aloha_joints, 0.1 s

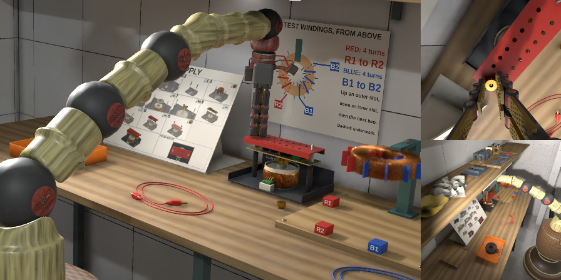R joints -4 56 0 32 0 92 -125, 839 54 147, -1 0 -100, -78 -62 1, 19. Torso joints 28. Base. Camera -681 -995 585, 76 60 -25, 63 -77 6
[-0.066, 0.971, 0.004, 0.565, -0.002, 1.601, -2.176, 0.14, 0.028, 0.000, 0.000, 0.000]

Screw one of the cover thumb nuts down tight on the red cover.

[-0.066, 0.976, 0.002, 0.560, 0.001, 1.605, -1.653, 0.07, 0.028, 0.000, 0.000, 0.000]
